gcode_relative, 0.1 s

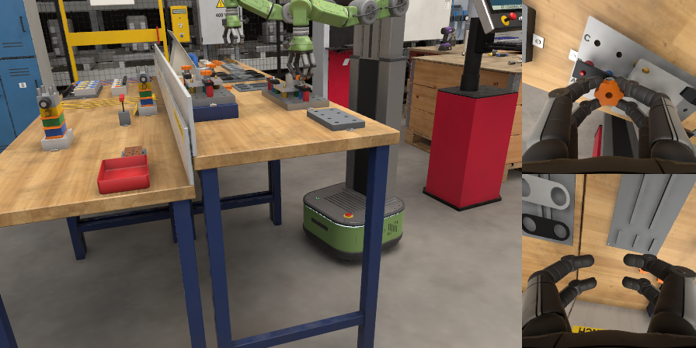R 475 -389 1071, 0 -1 -100, 0 100 -1, 37, tips 19 -26 131, 18 26 131, -18 26 131, -18 -26 131. L 490 206 992, 0 0 -100, 17 -99 0, 16, tips 19 16 145, 18 -16 145, -18 -16 145, -18 16 145. Base. Camera 1422 1514 1225, -46 -81 -37, -86 50 -4

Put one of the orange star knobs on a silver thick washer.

T1 G91 G1 X0.0 Y0.0 Z0.0 A0.0 B0.0 C0.0 S36.9
T2 G91 G1 X0.0 Y0.0 Z0.0 A0.0 B0.0 C-4.0 S0.5
